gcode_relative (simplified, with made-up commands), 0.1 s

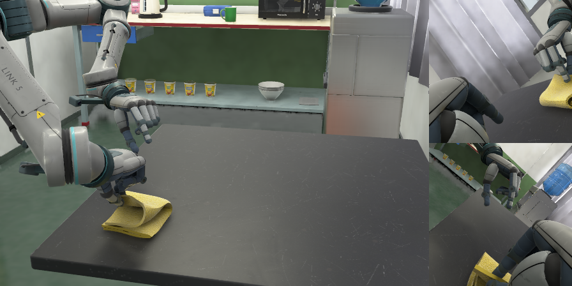R 584 -96 46, -4 35 -94, -10 93 35, 0, tips 16 41 122, 17 55 121, 6 35 80, -8 28 67, -17 31 58. L 512 91 76, 49 -32 -81, -75 31 -58, 26, tips 15 -17 122, 15 -79 123, 6 -37 87, -9 -32 79, -18 -32 71. Camera 1048 -745 436, -37 86 -35, 92 40 0

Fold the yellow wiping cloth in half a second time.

T1 G91 G1 X2.5 Y-3.9 Z4.5 A0.4 B0.1 C0.8 S0.0
T1 M100 (middle) 0.0 -0.3 -1.6
T2 G91 G1 X0.0 Y0.0 Z0.0 A0.0 B0.0 C0.0 S25.8
